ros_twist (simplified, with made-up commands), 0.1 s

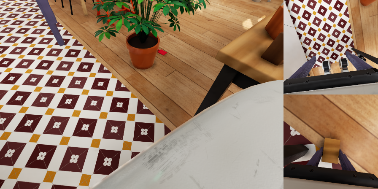R 145 -504 30, 12 -17 -98, -81 -59 0, 61. L 453 19 813, 0 0 -100, 0 -100 0, 128. Base. Head -34 52. Camera 132 -42 969, 51 -35 -79, -56 -83 0

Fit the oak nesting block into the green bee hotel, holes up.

right_twist: {linear: {x: 0.000, y: 0.000, z: 0.000}, angular: {x: 0.00, y: 0.00, z: 0.00}}
right_gripper: {position: 0.051}
left_twist: {linear: {x: 0.000, y: 0.000, z: 0.000}, angular: {x: 0.00, y: 0.00, z: 0.00}}
left_gripper: {position: 0.128}
cmd_vel: {linear: {x: 0.000, y: 0.000}, angular: {z: 0.00}}
head: {pan: 0.00, tilt: 0.00}
